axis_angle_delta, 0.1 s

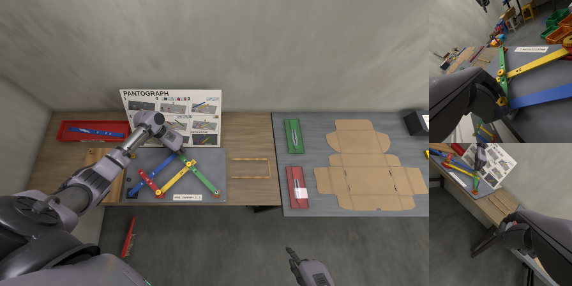R 251 -270 166, 0 0 -100, 70 71 0, 0, tips 33 78 95, 26 110 121, 5 40 64, -11 37 59, -27 36 54. L 365 366 47, 1 0 -100, -15 99 0, 17, tips 15 -31 124, 22 -63 125, 5 -62 125, -12 -43 56, -28 -40 51. Base. Head 35 68. Camera 207 33 939, 31 22 -93, 57 -82 0

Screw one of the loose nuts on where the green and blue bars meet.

right position: 0.0 0.0 0.0; thumb: 0.0 0.0 -0.1; index: 0.0 0.0 0.0; middle: 0.0 0.0 0.1; ring: 0.0 0.0 0.0; little: 0.0 0.0 0.0
left position: 0.0 0.0 0.0; rotation: 0.01 0.00 1.00 5.9; gripper: 0.2; thumb: 0.2 -3.0 -1.2; index: -0.1 1.6 -0.5; middle: 0.0 1.4 -0.6; ring: 0.0 0.0 0.0; little: 0.0 0.0 0.0
base: 0.0 0.0 0.0
